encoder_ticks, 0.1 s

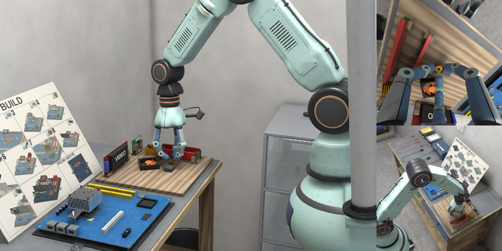R joints 14 28 107 9 44 -107, 431 -88 51, -8 10 -99, 7 99 10, 22, tips 0 -19 147, 16 9 146, -17 9 146. Torso joints 283. Base. Camera 3 1193 605, 27 -91 -32, -96 -28 0
2203,2370,3266,2151,2546,834,22,0,-19,147,16,9,146,-17,9,146,283,0,0,2048

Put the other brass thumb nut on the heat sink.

2201,2377,3265,2152,2540,834,22,0,-19,147,17,9,146,-17,9,147,283,0,0,2048
